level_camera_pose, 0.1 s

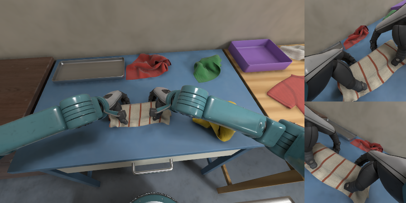R 4 463 298, -31 95 -3, -16 -2 99, 63, tips 15 8 124, 21 84 125, 4 87 125. L -100 463 286, 31 95 3, 5 2 -100, 68, tips 15 -4 125, 21 -86 125, 4 -87 125. Base. Head -6 54. Camera 1261, 0 81 58, 100 0 0
R501616324469595497484498599063t500500500i500500500m500500500 L475616321531595503505502400068t500500500i500500500m500500500 B500500500 E500500

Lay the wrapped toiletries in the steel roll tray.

R501616324469595497484498599054t500505500i500495500m500495500 L475616321531595503505502400061t500497500i500505500m500505500
